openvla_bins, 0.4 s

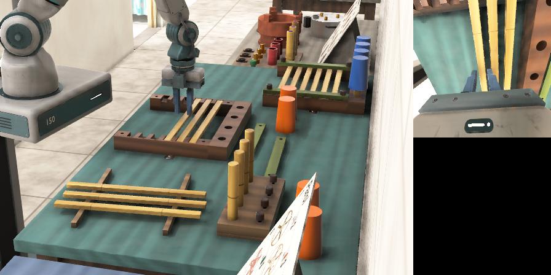R -65 -79 1940, 0 92 39, 96 10 -25, 24. Base. Camera 1542, 0 -92 -40

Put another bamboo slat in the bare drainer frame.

115 140 71 128 178 149 83 128 128 128
